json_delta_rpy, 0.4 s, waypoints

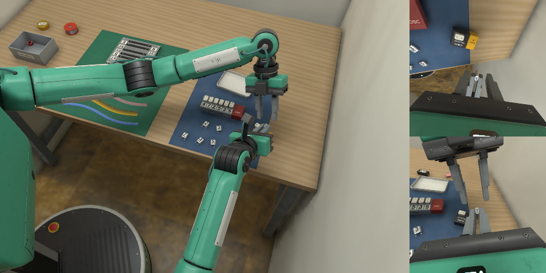R 772 94 119, 70 58 -42, 71 -60 36, 8. L 788 126 139, -3 -53 -85, 72 -60 35, 35. Camera 474 -360 896, 13 52 -85, 97 -26 -1

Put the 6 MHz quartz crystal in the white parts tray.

{"right": {"position": {"x": -0.1, "y": 0.1, "z": 0.1}, "rotation": {"roll": -0.1, "pitch": 0.1, "yaw": 0.0}, "grip": 0.00}, "left": {"position": {"x": -0.3, "y": -18.7, "z": -30.6}, "grip": 0.29}}
